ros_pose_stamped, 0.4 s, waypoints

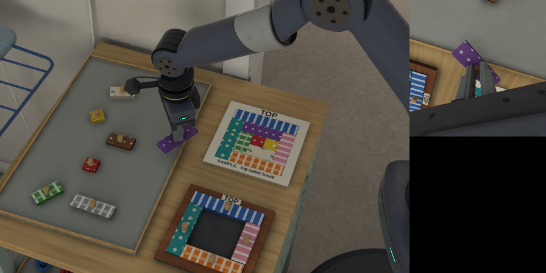R 571 -202 71, 1 -1 -100, 27 -96 1, 11. Base. Camera 542 641 1060, -2 -64 -77, -100 2 1
pose: {position: {x: 0.5706, y: -0.2018, z: 0.0715}, orientation: {x: 0.990, y: 0.138, z: 0.002, w: 0.004}}
gripper: {position: 0.0106}
base: {forward: 0.0000, left: 0.0000, turn_left: 0.000}

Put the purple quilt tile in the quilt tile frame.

pose: {position: {x: 0.5326, y: -0.1248, z: 0.0715}, orientation: {x: 0.996, y: -0.091, z: 0.002, w: 0.003}}
gripper: {position: 0.0004}
